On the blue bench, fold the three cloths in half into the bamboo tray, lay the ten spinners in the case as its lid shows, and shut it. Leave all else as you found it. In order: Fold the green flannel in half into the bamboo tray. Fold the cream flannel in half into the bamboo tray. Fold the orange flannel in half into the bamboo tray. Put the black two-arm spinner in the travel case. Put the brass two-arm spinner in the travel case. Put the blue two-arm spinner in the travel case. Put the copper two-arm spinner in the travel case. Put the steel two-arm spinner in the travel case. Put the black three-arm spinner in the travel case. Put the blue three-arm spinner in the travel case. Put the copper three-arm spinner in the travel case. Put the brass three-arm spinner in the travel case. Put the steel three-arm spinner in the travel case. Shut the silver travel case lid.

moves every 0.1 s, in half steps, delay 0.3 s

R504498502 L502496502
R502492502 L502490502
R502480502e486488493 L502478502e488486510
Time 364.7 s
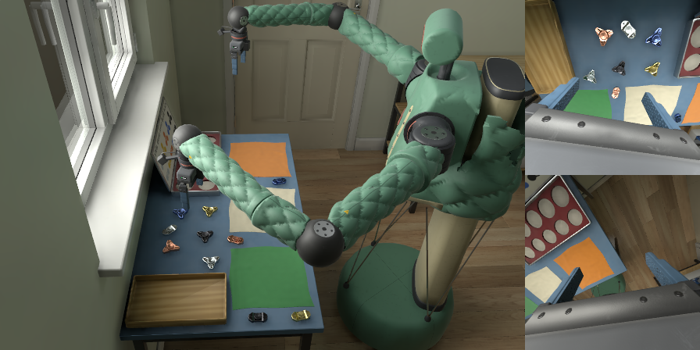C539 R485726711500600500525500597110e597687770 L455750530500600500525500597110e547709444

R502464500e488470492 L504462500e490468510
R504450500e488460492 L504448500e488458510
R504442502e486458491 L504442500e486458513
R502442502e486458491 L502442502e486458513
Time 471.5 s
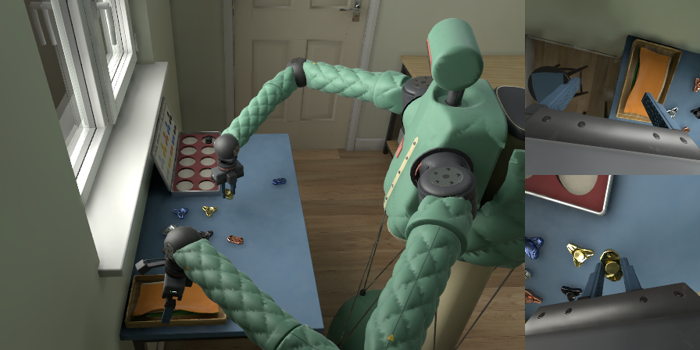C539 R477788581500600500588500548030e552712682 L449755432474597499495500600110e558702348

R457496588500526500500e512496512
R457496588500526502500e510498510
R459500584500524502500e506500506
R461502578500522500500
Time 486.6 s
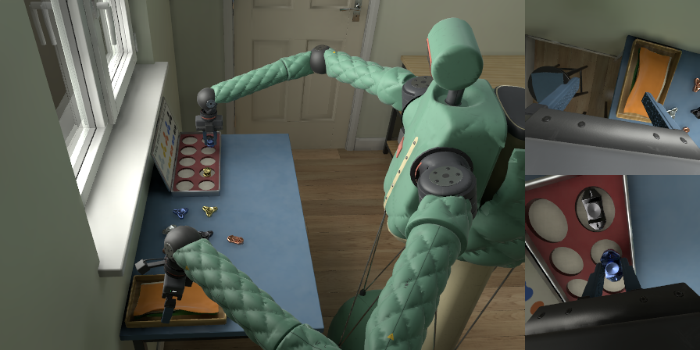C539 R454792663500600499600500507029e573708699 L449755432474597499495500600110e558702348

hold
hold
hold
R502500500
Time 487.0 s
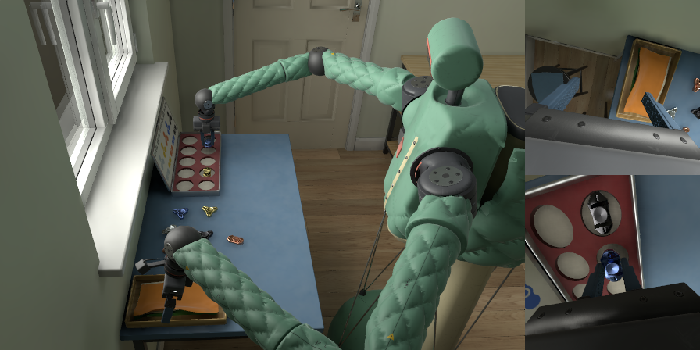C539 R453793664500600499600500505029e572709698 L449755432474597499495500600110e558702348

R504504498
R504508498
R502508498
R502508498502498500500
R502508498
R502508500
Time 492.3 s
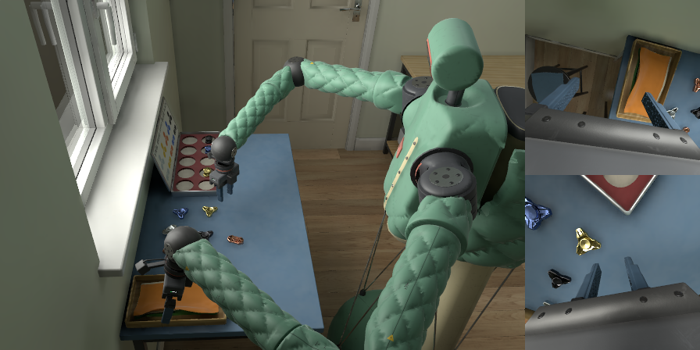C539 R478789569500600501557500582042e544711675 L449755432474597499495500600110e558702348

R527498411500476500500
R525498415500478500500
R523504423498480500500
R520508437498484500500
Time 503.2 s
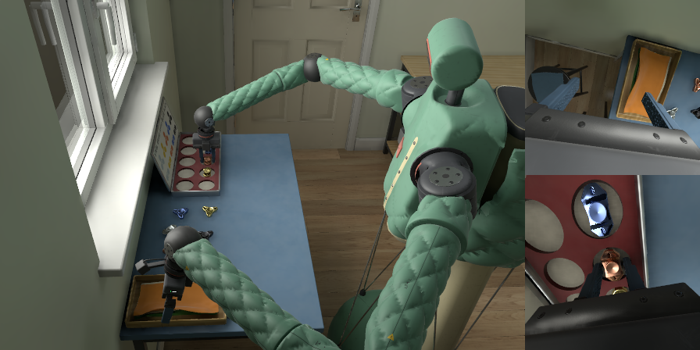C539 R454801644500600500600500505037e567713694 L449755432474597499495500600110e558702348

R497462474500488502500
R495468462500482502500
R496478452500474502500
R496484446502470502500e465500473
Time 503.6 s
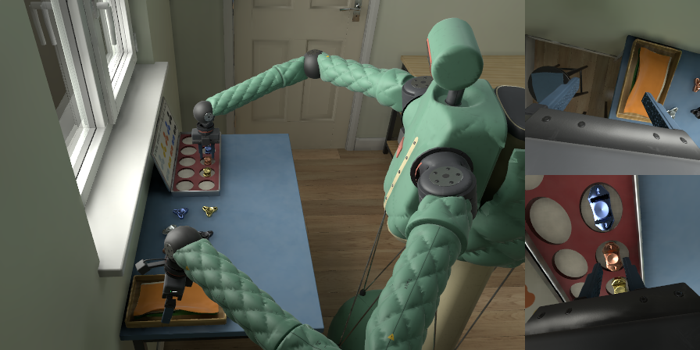C539 R453792641500600500600500509037e566709694 L449755432474597499495500600110e558702348

R498492444502468502500e463500471
R498496442500466502503e465502471
R500498444500466502500
R498496442500466502504
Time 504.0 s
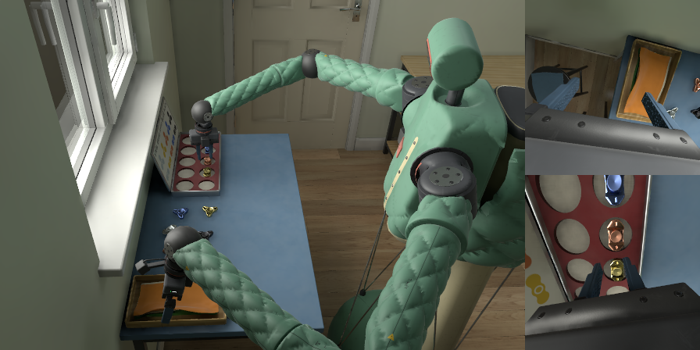C539 R452788631498600501596502528037e561708691 L449755432474597499495500600110e558702348

R498498444500466504500
R498498442500466504500
R500498444502466502500
R500498442502466502500e465500467
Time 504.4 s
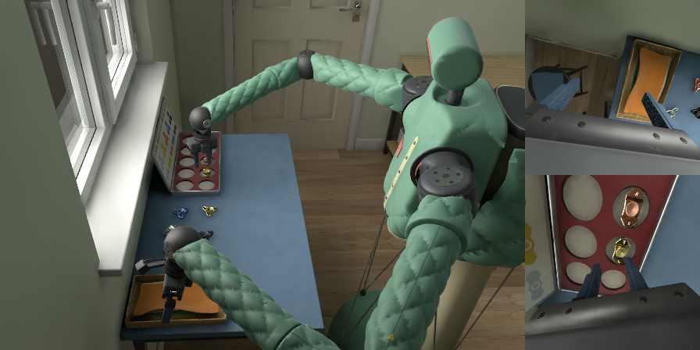C539 R451788618496600501585503552041e556709687 L449755432474597499495500600110e558701348

R500498442500466504500
R498496442500466504503
R500496444500466502500
R498496444500466502504
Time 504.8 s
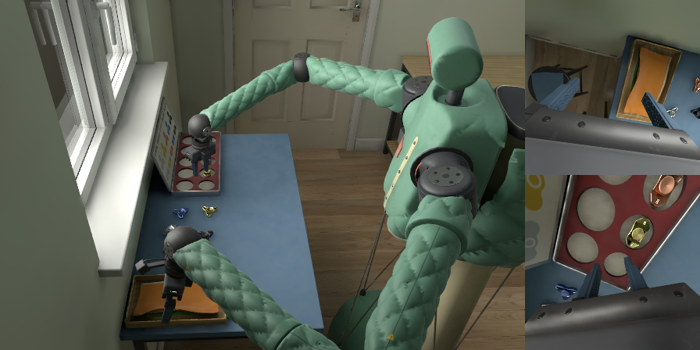C539 R450789605494600501569504572041e551708682 L449755432474597499495500600110e558702348

R498498444500466502500
R500498444502466502500e465500461
R500498442502466504500
R496496444500468504500
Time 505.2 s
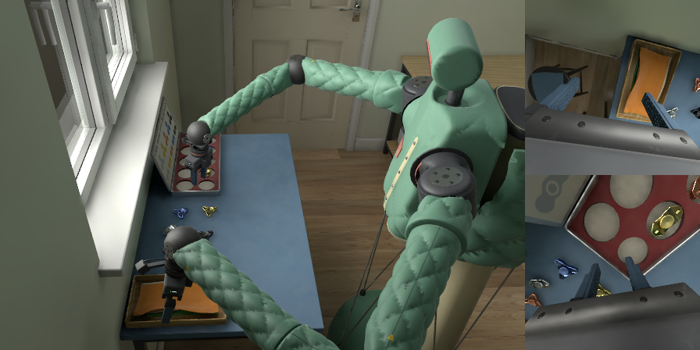C539 R449788593492600499548505587045e546709676 L449755432474597499495500600110e558702348

R492496448500466502500
R488496450500466502500
R484498455500466502500
R480498457500466504500e468506455
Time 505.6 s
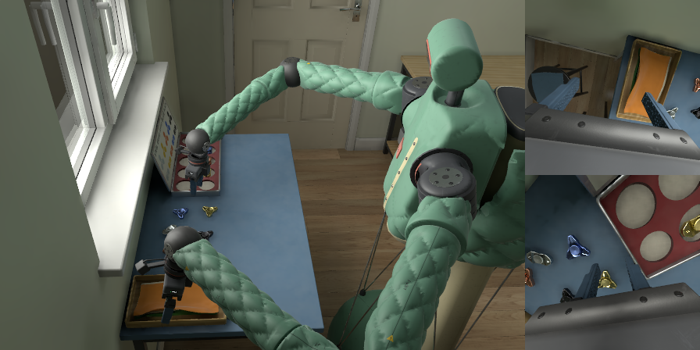C539 R448789580491600498525504597045e540709670 L449755432474597499495500600110e558702348

R477496461500466504500e468500455
R475496461502466504500
R477498461502466502500
R476498459500466502500
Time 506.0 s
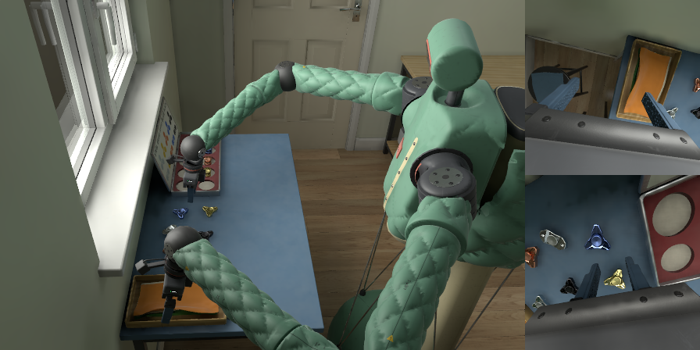C539 R444789570490599496499504600045e535709663 L449755432474597499495500600110e558701348

R477498461500466504500
R477498461500466504500
R477498461500466504500
R477498461502466502500e470504443
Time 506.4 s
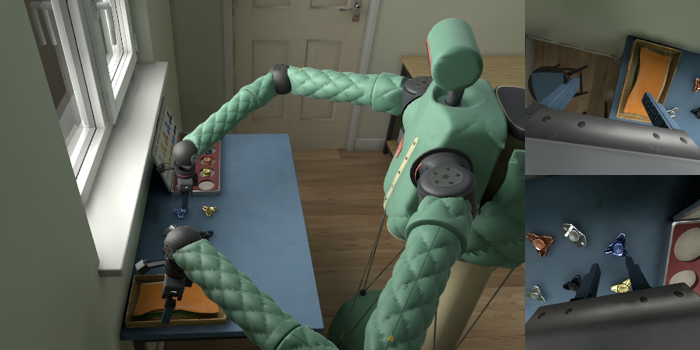C539 R438789562489599494474503596045e529709655 L449755432474597499495500600110e558702348

R476500459502468502500e472504443
R478502457500472504500e476510447
R487508462500478502500
R489506466500484502500
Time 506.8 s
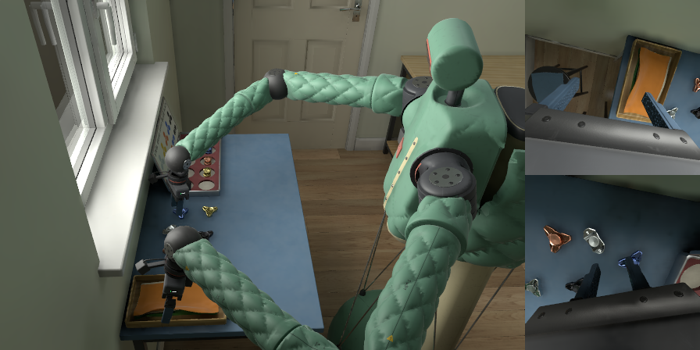C539 R432789553489599493450501587045e524709646 L449755432474597499495500600110e558701348

R493506476500490502500
R499504486500494502500
R502500494
hold
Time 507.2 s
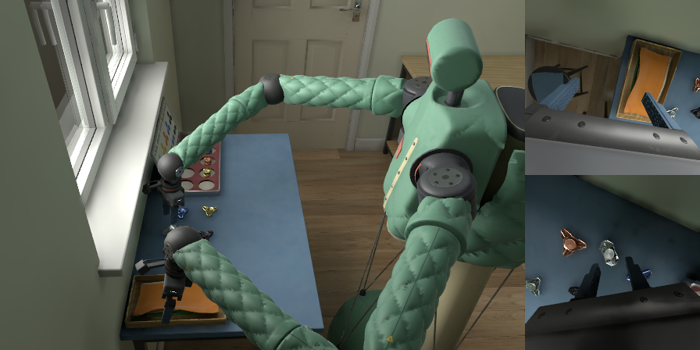C539 R429791545489599491437500578045e521711639 L449755432474597499495500600110e558702348

hold
hold
R502504502500496500500
R502514504500492500500
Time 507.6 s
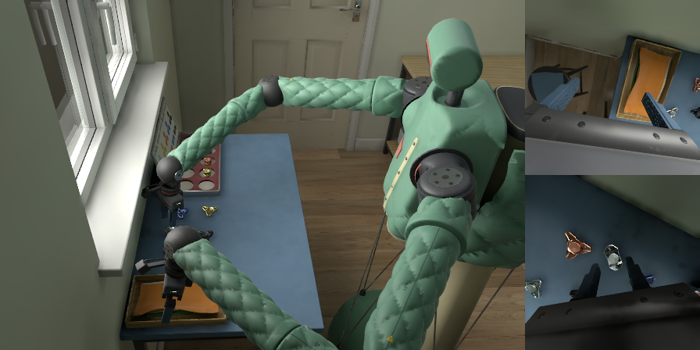C539 R429792543489599491436500577045e521711638 L449755432474597499495500600110e558702348

R502526504500488500500
R500534504500486500500
R502536502500490500500
R504532500500494500500e495522476
R502522500
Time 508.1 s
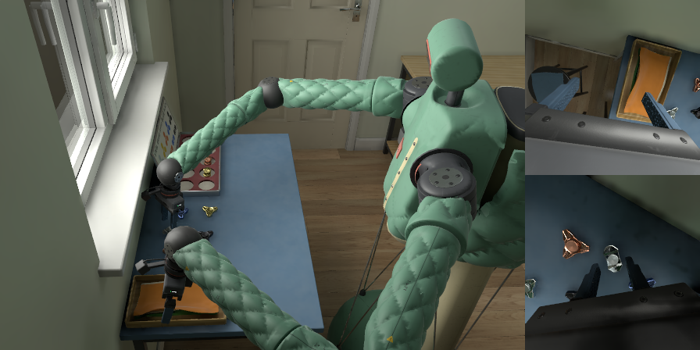C539 R429796543490599491431500572045e521715637 L449755432474597499495500600110e558702348

R500512502
R502504502
hold
hold
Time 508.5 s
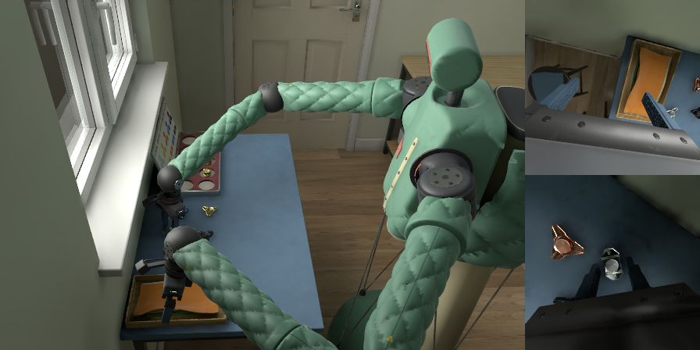C539 R428803544490599490428500569045e521717636 L449755432474597499495500600110e558702348

R502498500498500500493
hold
R502496502500500500500
R502496502
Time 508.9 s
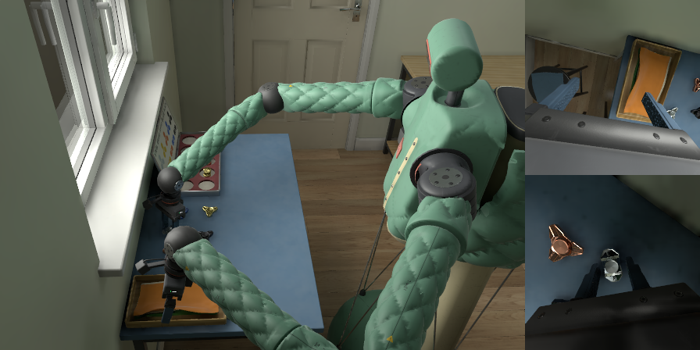C539 R428804543490599490428500569043e522717636 L449755432474597499495500600110e558702348

R502496502500500500492
hold
R502496502500500500497
hold
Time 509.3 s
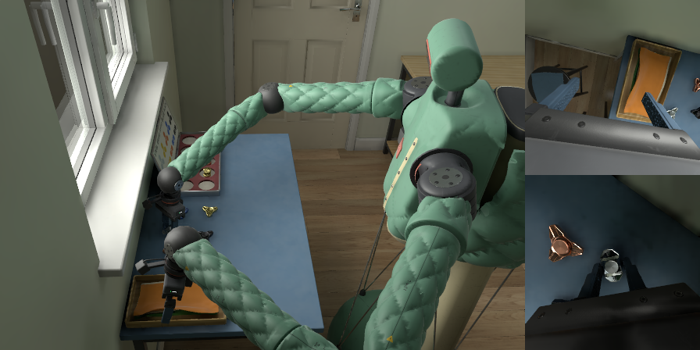C539 R428804544491599490428500569030e522717636 L449755432474597499495500600110e558702348

R502496500500500500490
R502496500500500500490
R502496500500500500490
hold
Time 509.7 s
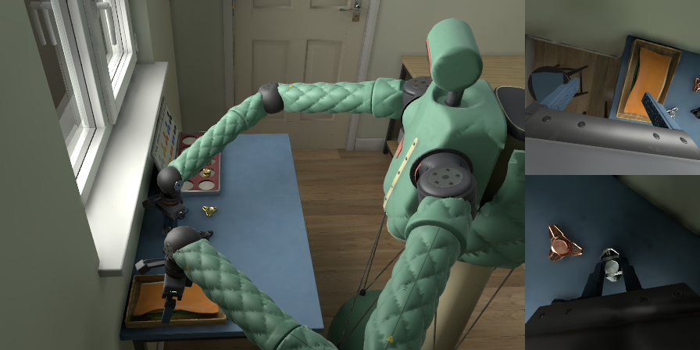C539 R428804544491599490428500569030e521717636 L449755432474597499495500600110e558702348

hold
hold
hold
hold
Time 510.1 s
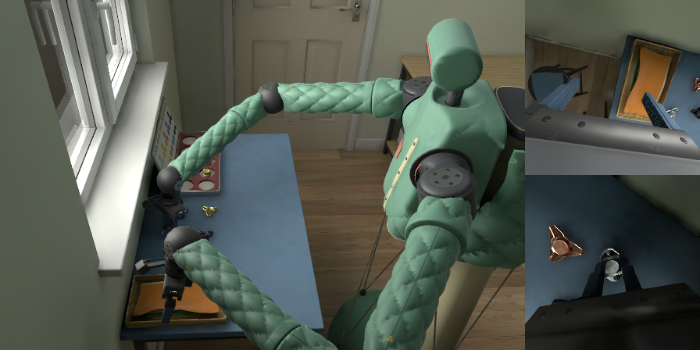C539 R428804544491599490428500569030e521717636 L449755432474597499495500600110e558702348

R502492502
R502484502
R504472502
R504464504
R506456512500504500500
R509452520500510500500e500482508
R515456527500516500500e505480518
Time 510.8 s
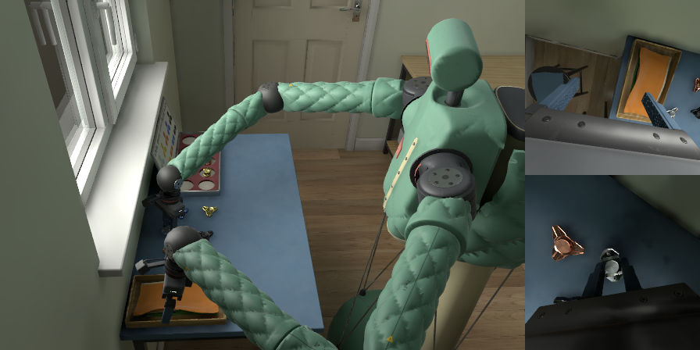C539 R429801543491599490428500569030e521716637 L449755432474597499495500600110e558702348

R519462533500520500500
R521472535500524500500
R521480535500530500500
R523492533500532500500
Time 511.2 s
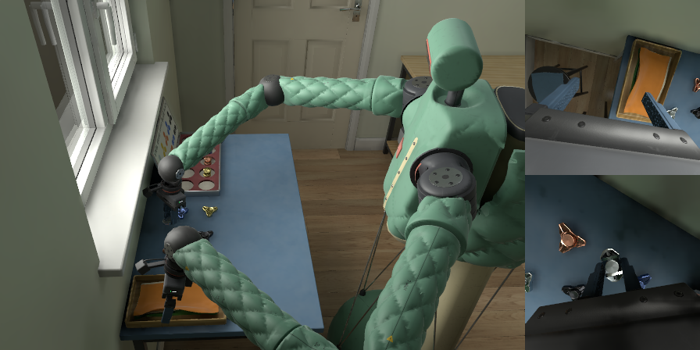C539 R431792548490599491434500575030e524710644 L449755432474597499495500600110e558702348

R523496531500532500500
R525498529500534500500e509504514
R525496529498534500500e506502512
R525496529500534500500e509504514
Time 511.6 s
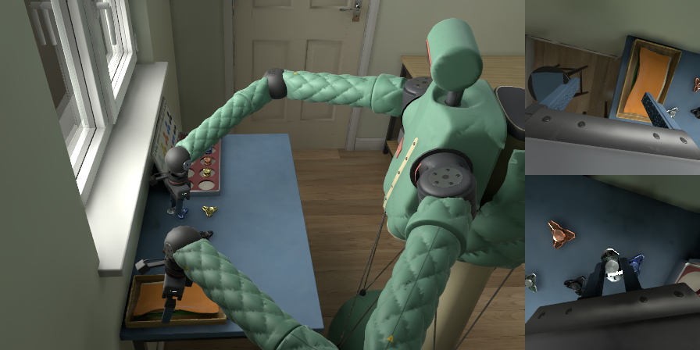C539 R434789554488599493450500586030e526709650 L449755432474597499495500600110e558702348

R523496529500534500500e508508512
R523496529500534500500e508506512
R523496529500534500500e511506514
R525498529500534500500e511508514
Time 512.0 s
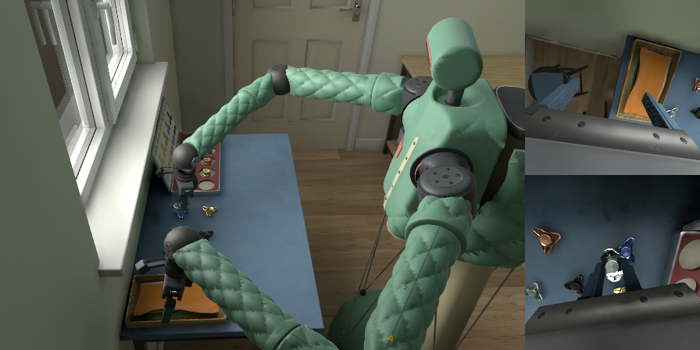C539 R440789561486599497477500597030e531708657 L449755432474597499495500600110e558702348

R525496529500534500500e511508514
R523496531500534500500e511506514
R525498529500534498500e508508510
R523498529500534498500e508506510
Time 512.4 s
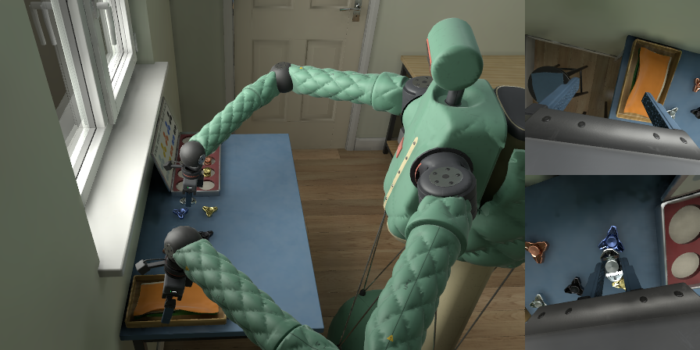C539 R444789566486599500499500600030e533708661 L449755432474597499495500600110e558701348

R521496527500534500500
R517496527500534500500
R511498530500534500500
R507498530500534500500
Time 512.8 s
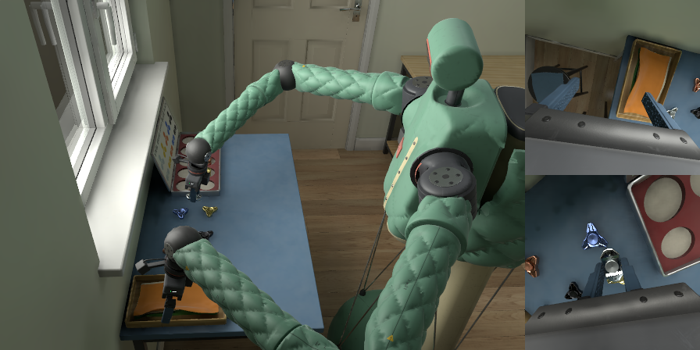C539 R449789573487599503525500597030e537708666 L449755432474597499495500600110e558702348

R505496528500534500500
R505496528500534502500
R505496526500534502500e500502500
R505498528500534500500
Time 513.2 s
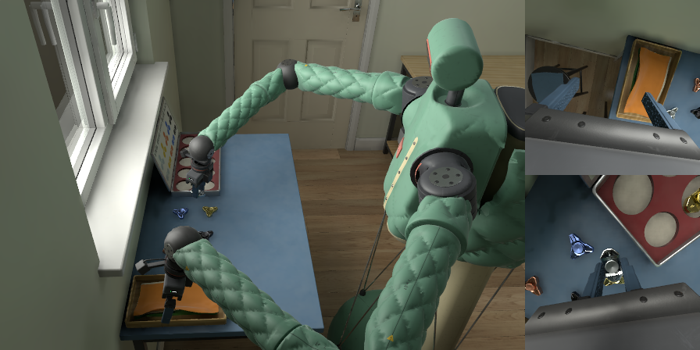C539 R452789579489599507552500586030e540710670 L449755432474597499495500600110e558702348

R503496528500534500500
R505498528500534500500
R505496526500534500500
R505498528500534500500
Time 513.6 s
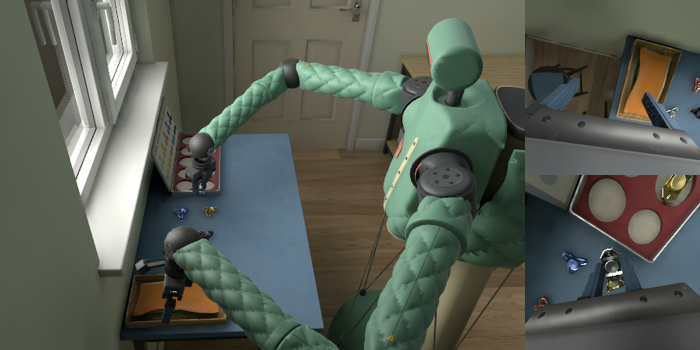C539 R452789585490599510572500570030e542710672 L449755432474597499495500600110e558702348

R505498528500534500500
R505498528500534500500e500506498
R503498528500534500500e500504498
R503496528500534500500e500506498
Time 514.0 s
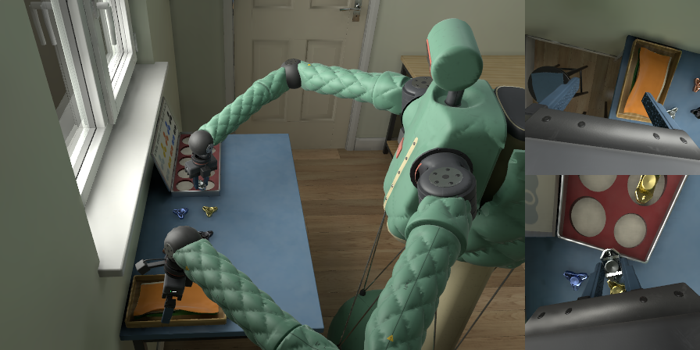C539 R453789590493599512586500552030e543711674 L449755432474597499495500600110e558702348

R507500528500532500500e502510500
R507502530500528502500e504510502
R509508530500526500500
R511512530500520500500
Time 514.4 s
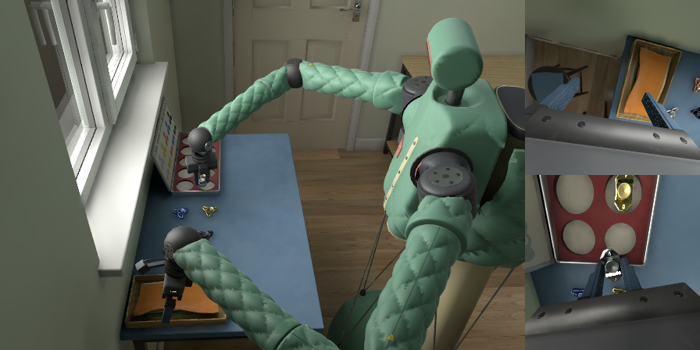C539 R453789596496599513596500528030e545711675 L449755432474597499495500600110e558701348

R513514528500514500500
R511510520
R508506512500504500500
R504500508
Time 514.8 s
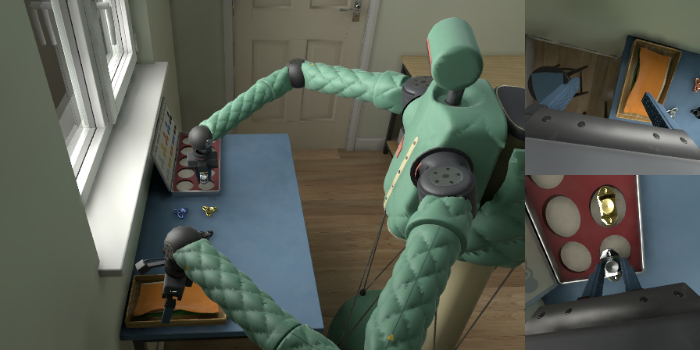C539 R455792602499599514600500508030e549713679 L449755432474597499495500600110e558701348

R502498504
hold
hold
hold
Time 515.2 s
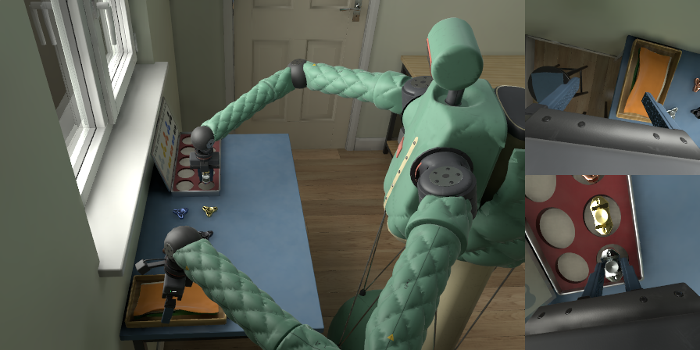C539 R456794605499599514600500505030e550714680 L449755432474597499495500600110e558701348

R502500500
R502506500
R504508500
R504508500
R502508498
R502508498
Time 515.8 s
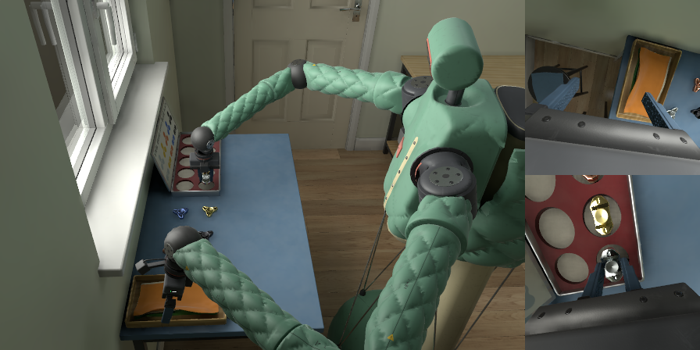C539 R456795605499599514600500506030e550715679 L449755432474597499495500600110e558701348

R502508500
R502510502
R502510502
R502508502
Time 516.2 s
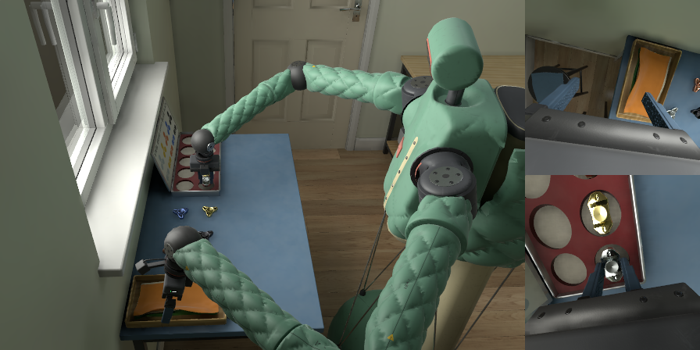C539 R456797604499599514600500506030e550716679 L449755432474597499495500600110e558701348

R502506500e490504488
R502506500
R502504500
hold
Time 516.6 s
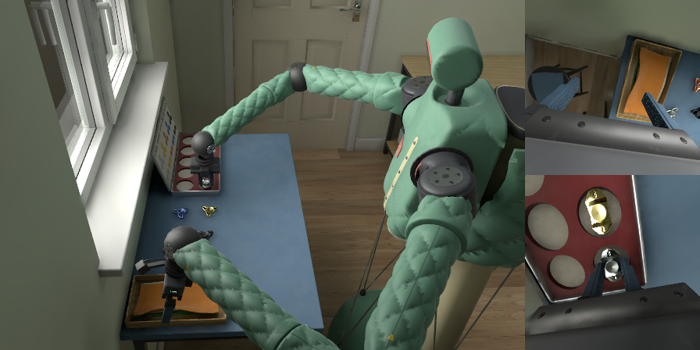C539 R456800604499599514600500506030e550717678 L449755432474597499495500600110e558702348

R502498502
hold
R502496500
hold
